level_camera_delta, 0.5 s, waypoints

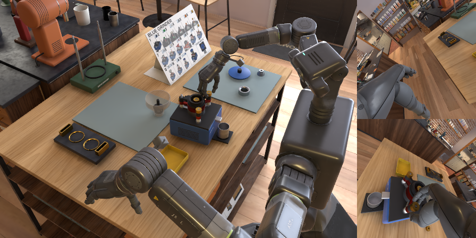R 115 957 1207, 0 100 0, -85 1 -53, 28, tips 15 25 124, 24 68 125, 7 68 125, -10 41 61, -22 40 56. L -168 733 497, 0 100 0, 90 0 -44, 96, tips 15 12 123, 21 -106 124, 4 -106 125, -13 -107 122, -28 -104 102. Base. Camera 1142, -2 68 73, 100 2 0

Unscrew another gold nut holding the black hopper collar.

R500500499500587500501t500501500i500500500m500501500r500500503l501500503 L500500500500500500500 B500500500
